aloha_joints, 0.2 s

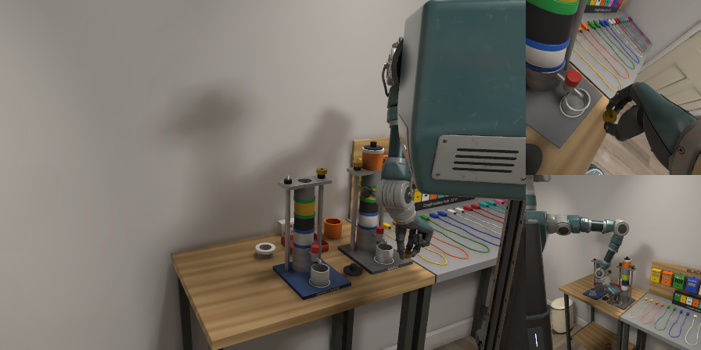R joints 34 92 -122 116 -150 58 17, 14 -483 68, 1 1 -100, -67 -74 -1, 20, tips 14 26 124, 25 62 125, 6 61 125, -10 40 59, -21 40 53. Torso joints 857. Base. Camera 169 578 595, 22 -93 -29, -97 -23 -1
[0.599, 1.597, -2.124, 2.016, -2.611, 1.015, 0.290, 0.21, 0.014, 0.026, 0.124, 0.025, 0.062, 0.125, 0.006, 0.061, 0.125, -0.010, 0.040, 0.059, -0.021, 0.040, 0.053, 0.857, 0.000, 0.000, 0.000]

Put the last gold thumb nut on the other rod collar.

[0.607, 1.733, -2.071, 2.130, -2.654, 1.064, 0.161, 0.05, 0.018, 0.053, 0.115, 0.021, 0.047, 0.120, 0.005, 0.049, 0.120, -0.010, 0.040, 0.058, -0.021, 0.041, 0.052, 0.857, 0.000, 0.000, 0.000]
